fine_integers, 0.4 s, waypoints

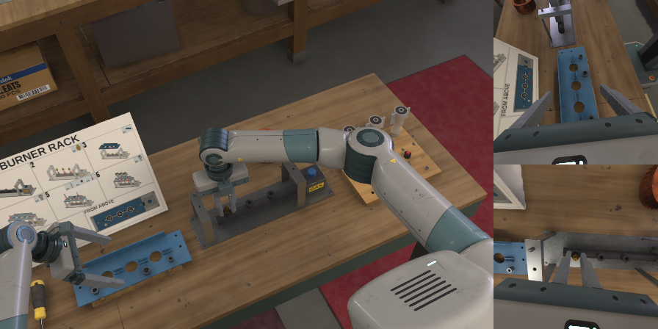R 676 54 60, 0 0 -100, -8 -100 0, 23. L 647 376 81, 0 -56 -83, -100 0 0, 120. Base. Camera -32 235 1162, 58 -21 -78, -41 -91 -6
67643,5440,6018,31350,-1310,21,2286,64731,37592,8064,18760,-18844,5762,12000,0,0,0

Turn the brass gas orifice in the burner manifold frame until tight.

67662,5481,6015,27506,15075,-44,2286,64734,37583,8059,18731,-18986,5821,12000,-27,-23,0
